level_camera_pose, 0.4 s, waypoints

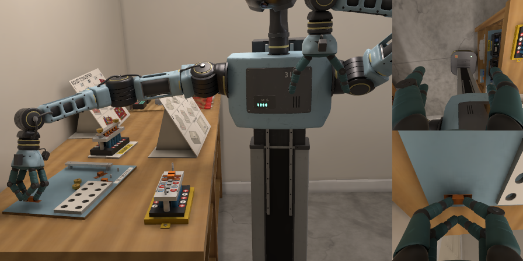R -509 482 1089, -8 96 -28, 97 0 -26, 14, tips 19 -14 130, 19 16 131, -19 6 127, -19 -5 127. L 302 203 1051, 0 100 0, -98 0 20, 112, tips 19 66 131, 19 -66 131, -19 -66 131, -19 66 131. Base. Camera 1390, -1 28 96, 100 5 0
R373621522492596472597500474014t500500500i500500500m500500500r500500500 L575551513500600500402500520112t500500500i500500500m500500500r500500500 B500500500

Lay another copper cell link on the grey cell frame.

R399608520492596472596500474001t500512496i500480492m500494497r500506497 L576551513500600500402500520112
